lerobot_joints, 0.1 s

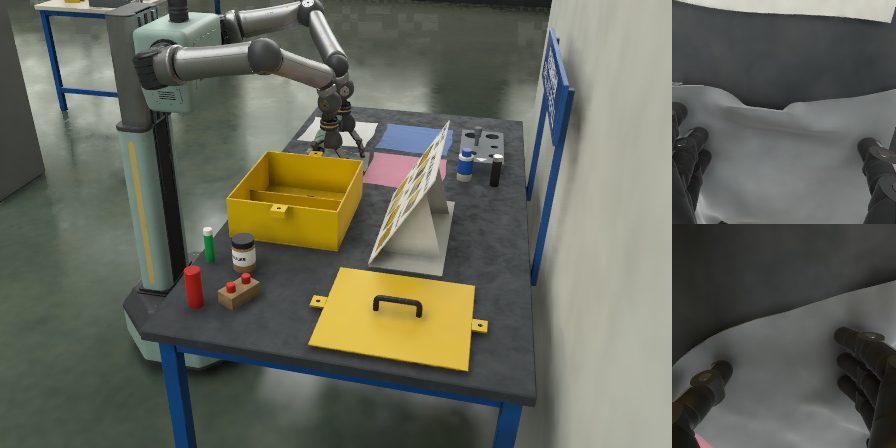R joints 103 8 -121 85 -63 16 3, 552 -38 18, -1 0 -100, -96 28 1, 89, tips 0 -54 144, 23 50 147, 0 53 146, -23 54 145. L joints 105 19 -124 89 -61 14 -20, 567 121 17, 0 1 -100, 100 0 0, 126, tips 0 74 144, 23 -84 141, 0 -72 146, -23 -72 146. Torso joints 666. Base. Camera 969 -1943 912, -17 85 -49, 98 21 1
{"right_j1.pos": 103.2, "right_j2.pos": 8.5, "right_j3.pos": -120.5, "right_j4.pos": 85.2, "right_j5.pos": -62.8, "right_j6.pos": 15.7, "right_j7.pos": 3.4, "right_grip.pos": 70, "right_thumb_x.pos": 0.0, "right_thumb_y.pos": -53.5, "right_thumb_z.pos": 143.8, "right_index_x.pos": 23.0, "right_index_y.pos": 49.6, "right_index_z.pos": 146.7, "right_middle_x.pos": 0.0, "right_middle_y.pos": 52.7, "right_middle_z.pos": 145.8, "right_ring_x.pos": -23.0, "right_ring_y.pos": 54.4, "right_ring_z.pos": 145.4, "left_j1.pos": 104.9, "left_j2.pos": 18.6, "left_j3.pos": -123.9, "left_j4.pos": 89.2, "left_j5.pos": -61.4, "left_j6.pos": 14.1, "left_j7.pos": -20.1, "left_grip.pos": 100, "left_thumb_x.pos": 0.0, "left_thumb_y.pos": 73.7, "left_thumb_z.pos": 144.3, "left_index_x.pos": 23.0, "left_index_y.pos": -83.5, "left_index_z.pos": 141.1, "left_middle_x.pos": 0.0, "left_middle_y.pos": -72.1, "left_middle_z.pos": 145.8, "left_ring_x.pos": -23.0, "left_ring_y.pos": -72.1, "left_ring_z.pos": 146.1, "t1.pos": 666.3, "forward.pos": 0.0, "left.pos": 0.0, "turn_left.pos": 0.0}

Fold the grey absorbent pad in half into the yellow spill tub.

{"right_j1.pos": 103.0, "right_j2.pos": 8.5, "right_j3.pos": -120.7, "right_j4.pos": 84.7, "right_j5.pos": -62.7, "right_j6.pos": 15.7, "right_j7.pos": 2.9, "right_grip.pos": 78, "right_thumb_x.pos": 0.0, "right_thumb_y.pos": -60.2, "right_thumb_z.pos": 145.3, "right_index_x.pos": 23.0, "right_index_y.pos": 65.8, "right_index_z.pos": 144.9, "right_middle_x.pos": 0.0, "right_middle_y.pos": 59.0, "right_middle_z.pos": 146.8, "right_ring_x.pos": -23.0, "right_ring_y.pos": 58.5, "right_ring_z.pos": 146.9, "left_j1.pos": 104.8, "left_j2.pos": 18.4, "left_j3.pos": -124.0, "left_j4.pos": 88.5, "left_j5.pos": -61.3, "left_j6.pos": 14.3, "left_j7.pos": -20.5, "left_grip.pos": 99, "left_thumb_x.pos": 0.0, "left_thumb_y.pos": 72.4, "left_thumb_z.pos": 145.2, "left_index_x.pos": 23.0, "left_index_y.pos": -71.5, "left_index_z.pos": 146.6, "left_middle_x.pos": 0.0, "left_middle_y.pos": -71.2, "left_middle_z.pos": 146.0, "left_ring_x.pos": -23.0, "left_ring_y.pos": -70.9, "left_ring_z.pos": 146.5, "t1.pos": 666.3, "forward.pos": 0.1, "left.pos": 0.0, "turn_left.pos": 0.0}
